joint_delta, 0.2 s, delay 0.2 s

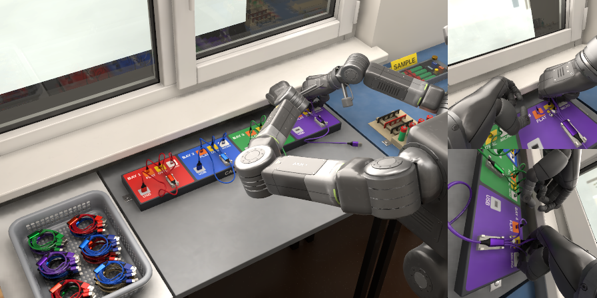R joints 56 18 -47 68 42 -56 -28, 660 -106 32, 29 -20 -94, 59 81 1, 0, tips 17 41 108, 19 51 109, 7 43 74, -10 40 66, -21 39 59. L joints 68 22 -76 78 29 -38 73, 649 -10 84, 21 -44 -87, -96 7 -27, 5, tips 18 -33 107, 18 -62 108, 6 -43 74, -10 -40 67, -22 -39 59. Torso joints 243. Base. Camera -462 888 1160, 64 -38 -67, -51 -86 0

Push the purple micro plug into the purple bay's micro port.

R492510507528461481560500t501504497i501496497m500500495r500500495l500500497 L500500500500500500500499t500500500i500500500m500500500r500500501l501500501 B500500500
